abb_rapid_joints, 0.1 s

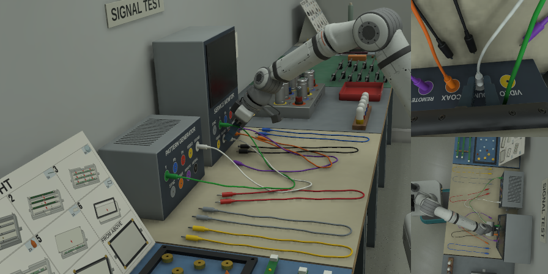R joints 30 28 94 28 27 -43, 671 -297 61, 58 -9 -81, 15 99 0, 14. Torso joints 259. Camera 380 1316 631, 21 -92 -33, -98 -20 -7
MoveAbsJ [29.9,27.9,94.0,27.9,26.7,-42.6], vmax, fine, tool0;
g_MoveTo 14.2;
Set_torso [258.7];

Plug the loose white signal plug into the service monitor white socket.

MoveAbsJ [29.9,27.8,94.1,28.4,26.5,-43.1], vmax, fine, tool0;
g_MoveTo 25.9;
